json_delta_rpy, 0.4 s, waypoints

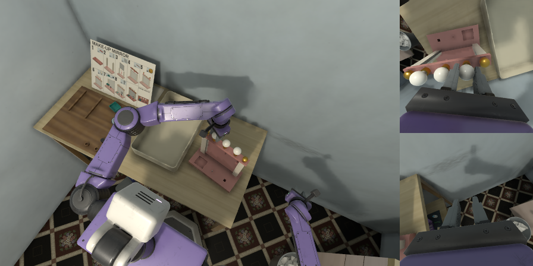R 553 -440 925, 70 -12 -71, -17 -98 -1, 30. L 543 8 1069, 0 0 -100, 48 88 0, 34. Base. Camera 123 -106 1935, 41 19 -89, 50 -87 4

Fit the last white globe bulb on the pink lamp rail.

{"left": {"position": {"x": 0.1, "y": 0.0, "z": -3.5}, "rotation": {"roll": 0.0, "pitch": -0.1, "yaw": -17.0}, "grip": 0.34}}
